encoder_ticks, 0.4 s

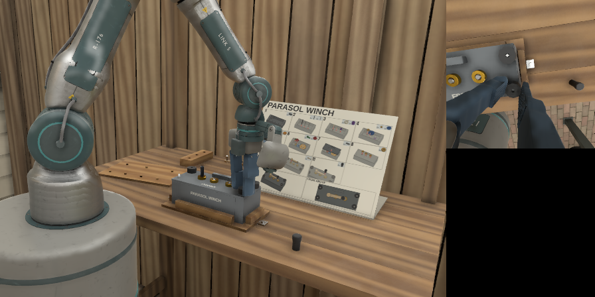R joints 29 19 126 0 35 163, 401 -203 97, 1 0 -100, -20 -98 0, 26. Torso joints 169. Base. Camera -322 -802 465, 70 66 -27, 70 -72 4
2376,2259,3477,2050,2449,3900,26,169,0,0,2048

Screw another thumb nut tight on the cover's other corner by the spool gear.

2375,2261,3477,2050,2448,3900,36,169,0,0,2048
